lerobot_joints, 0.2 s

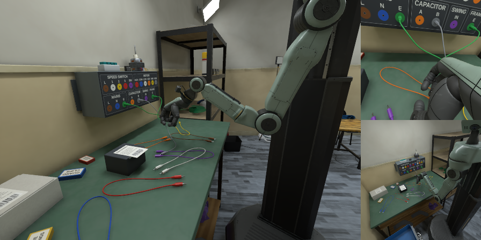R joints 65 11 114 -1 -84 40, 353 -504 913, 41 0 -91, -12 -99 -5, 13, tips 22 33 129, 23 79 131, 8 52 89, -14 48 80. Torso joints 636. Base. Camera 868 90 1173, -69 -67 -28, -69 73 -3
{"j1.pos": 65.0, "j2.pos": 11.0, "j3.pos": 113.5, "j4.pos": -1.2, "j5.pos": -83.8, "j6.pos": 39.9, "grip.pos": 12, "thumb_x.pos": 22.2, "thumb_y.pos": 33.4, "thumb_z.pos": 128.8, "index_x.pos": 23.2, "index_y.pos": 79.2, "index_z.pos": 130.5, "middle_x.pos": 8.0, "middle_y.pos": 52.4, "middle_z.pos": 89.5, "ring_x.pos": -13.5, "ring_y.pos": 48.3, "ring_z.pos": 79.9, "t1.pos": 636.2, "forward.pos": 0.0, "left.pos": 0.0, "turn_left.pos": 0.0}

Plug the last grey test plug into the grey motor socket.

{"j1.pos": 67.2, "j2.pos": 8.9, "j3.pos": 111.7, "j4.pos": 8.0, "j5.pos": -80.6, "j6.pos": 25.4, "grip.pos": 11, "thumb_x.pos": 22.0, "thumb_y.pos": 33.2, "thumb_z.pos": 128.4, "index_x.pos": 23.3, "index_y.pos": 78.6, "index_z.pos": 130.6, "middle_x.pos": 7.9, "middle_y.pos": 52.5, "middle_z.pos": 88.8, "ring_x.pos": -13.5, "ring_y.pos": 48.3, "ring_z.pos": 79.6, "t1.pos": 636.2, "forward.pos": 0.1, "left.pos": 0.0, "turn_left.pos": 0.0}
